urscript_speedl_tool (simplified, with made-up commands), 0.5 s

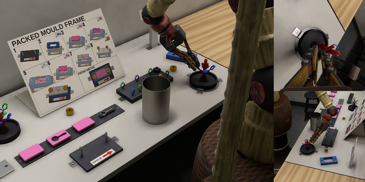R 229 846 1349, 63 78 -4, 78 -63 -4, 7. Camera 1739, 0 59 81, 100 1 0

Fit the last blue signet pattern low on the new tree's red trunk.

speedl(in_tool([0.000, 0.001, -0.001, 0.00, 0.00, 0.00]), a=5)
rq_move(221)
